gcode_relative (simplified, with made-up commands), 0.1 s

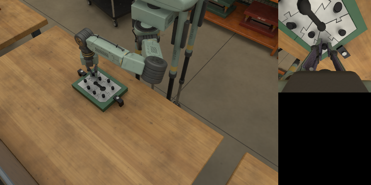R 518 -153 51, 0 0 -100, 65 -76 0, 14. Base. Camera 1048 508 963, -49 -34 -80, -56 83 0

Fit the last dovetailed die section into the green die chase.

G91 G1 X0.0 Y0.0 Z0.0 A0.0 B0.0 C0.0 S1.4
